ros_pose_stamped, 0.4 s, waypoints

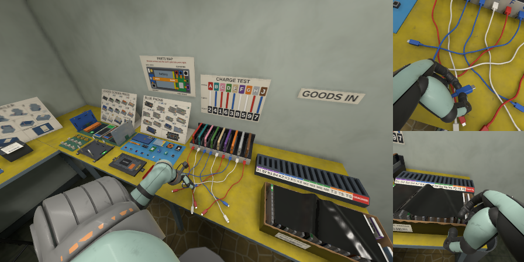R 380 -285 1014, 2 57 -82, 100 -3 0, 14, tips 14 21 91, 14 58 92, 6 37 62. L 301 311 870, 25 -74 -63, -43 -66 61, 3, tips 16 -28 91, 16 -48 92, 6 -38 53. Base. Head 43 35. Camera 83 60 1462, 56 56 -61, 69 -73 -4
right_pose: {position: {x: 0.3802, y: -0.2850, z: 1.0144}, orientation: {x: -0.686, y: -0.664, z: -0.215, w: 0.208}}
right_gripper: {position: 0.0135}
right_thumb: {thumb_x: 0.0143, thumb_y: 0.0212, thumb_z: 0.0909}
right_index: {index_x: 0.0141, index_y: 0.0577, index_z: 0.0917}
right_middle: {middle_x: 0.0056, middle_y: 0.0369, middle_z: 0.0622}
left_pose: {position: {x: 0.3005, y: 0.3109, z: 0.8700}, orientation: {x: 0.889, y: -0.152, z: 0.206, w: 0.380}}
left_gripper: {position: 0.0025}
left_thumb: {thumb_x: 0.0156, thumb_y: -0.0278, thumb_z: 0.0906}
left_index: {index_x: 0.0158, index_y: -0.0482, index_z: 0.0919}
left_middle: {middle_x: 0.0056, middle_y: -0.0376, middle_z: 0.0525}
base: {forward: 0.0000, left: 0.0000, turn_left: 0.000}
head: {pan: 0.758, tilt: 0.618}

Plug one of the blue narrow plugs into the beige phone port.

right_pose: {position: {x: 0.3802, y: -0.2849, z: 1.0145}, orientation: {x: -0.686, y: -0.664, z: -0.215, w: 0.208}}
right_thumb: {thumb_x: 0.0143, thumb_y: 0.0213, thumb_z: 0.0909}
right_index: {index_x: 0.0141, index_y: 0.0584, index_z: 0.0917}
right_middle: {middle_x: 0.0056, middle_y: 0.0369, middle_z: 0.0623}
left_pose: {position: {x: 0.3043, y: 0.3686, z: 0.8892}, orientation: {x: 0.866, y: -0.025, z: 0.223, w: 0.447}}
left_gripper: {position: 0.0000}
left_thumb: {thumb_x: 0.0157, thumb_y: -0.0358, thumb_z: 0.0866}
left_index: {index_x: 0.0166, index_y: -0.0402, index_z: 0.0869}
base: {forward: -0.0001, left: 0.0000, turn_left: 0.000}
